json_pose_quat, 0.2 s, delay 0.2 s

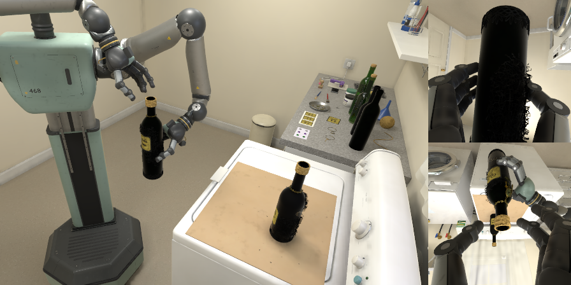R 328 287 366, 31 42 -85, -81 59 0, 54, tips 0 -36 145, 23 58 147, 0 36 147, -23 58 147. L 351 325 135, 35 -81 -48, 92 40 -1, 67, tips 0 45 145, 23 -39 147, 0 -40 147, -23 -36 146. Camera 1198 233 731, -78 31 -54, 31 95 8
{"right": {"position": [0.328, 0.287, 0.366], "rotation": [0.244, -0.437, 0.857, 0.123], "gripper": 0.054, "thumb": [0.000, -0.036, 0.145], "index": [0.023, 0.058, 0.147], "middle": [0.000, 0.036, 0.147], "ring": [-0.023, 0.058, 0.147]}, "left": {"position": [0.351, 0.325, 0.135], "rotation": [0.426, 0.470, 0.720, -0.283], "gripper": 0.067, "thumb": [0.000, 0.045, 0.145], "index": [0.023, -0.039, 0.147], "middle": [0.000, -0.040, 0.147], "ring": [-0.023, -0.036, 0.146]}}

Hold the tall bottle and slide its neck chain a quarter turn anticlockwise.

{"right": {"position": [0.343, 0.310, 0.323], "rotation": [0.245, -0.437, 0.857, 0.124], "gripper": 0.055}, "left": {"position": [0.351, 0.326, 0.136], "gripper": 0.052, "thumb": [0.000, 0.021, 0.141], "index": [0.023, -0.024, 0.145], "middle": [0.000, -0.024, 0.145], "ring": [-0.023, -0.025, 0.145]}}
